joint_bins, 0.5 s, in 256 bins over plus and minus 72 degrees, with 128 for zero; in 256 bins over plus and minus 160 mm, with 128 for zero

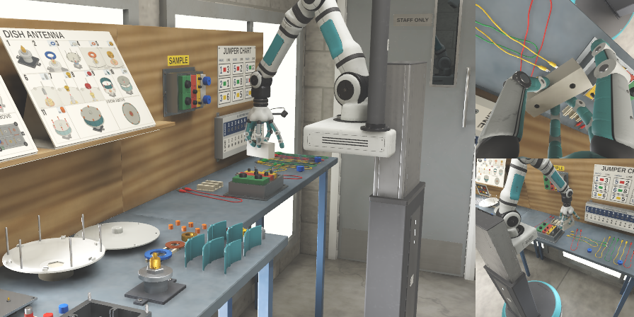R joints 18 22 121 0 36 -92, 485 -139 154, 1 0 -100, 29 96 0, 35, tips 0 -27 146, 89 -29 145, 14 20 145, -13 20 146, -98 -32 141. Torso joints 778. Base. Camera -515 1938 540, 46 -87 -19, -88 -47 0

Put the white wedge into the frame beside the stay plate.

114 116 148 128 120 112 32 128 128 128 128 128 128 129 127 128 127 128 128 128 128 128 128 128 128 128
